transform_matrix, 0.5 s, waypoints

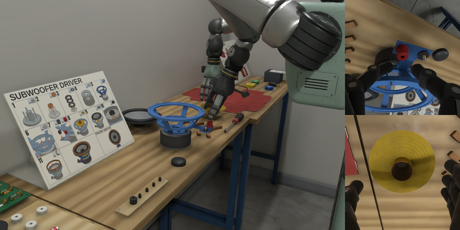R 532 -384 964, -1 0 -100, 0 100 0, 117, tips 0 -69 145, 23 67 147, 0 66 147, -23 67 147. L 397 -30 991, 30 18 -94, -35 93 7, 25, tips 0 22 143, 23 -84 142, 0 -21 146, -23 -84 142. Base. Camera -15 1076 1380, 43 -84 -32, -88 -47 3
right matrix: -1.000 -0.001 -0.014 0.532 -0.001 1.000 0.002 -0.384 0.014 0.002 -1.000 0.964; gripper: 0.117; thumb: 0.000 -0.069 0.145; index: 0.023 0.067 0.147; middle: 0.000 0.066 0.147; ring: -0.023 0.067 0.147
left matrix: -0.888 -0.352 0.297 0.397 -0.309 0.933 0.184 -0.030 -0.342 0.071 -0.937 0.991; gripper: 0.025; thumb: 0.000 0.022 0.143; index: 0.023 -0.084 0.142; middle: 0.000 -0.021 0.146; ring: -0.023 -0.084 0.142
base: 0.000 0.000 0.000

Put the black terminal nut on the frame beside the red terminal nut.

right matrix: -1.000 -0.001 -0.014 0.532 -0.001 1.000 0.002 -0.383 0.014 0.002 -1.000 0.964; gripper: 0.085; thumb: 0.000 -0.055 0.145; index: 0.023 0.047 0.146; middle: 0.000 0.046 0.146; ring: -0.023 0.046 0.147
left matrix: -0.923 -0.275 0.271 0.402 -0.234 0.957 0.173 0.031 -0.307 0.096 -0.947 1.033; gripper: 0.036; thumb: 0.000 0.028 0.144; index: 0.023 -0.100 0.131; middle: 0.000 -0.027 0.146; ring: -0.023 -0.102 0.129
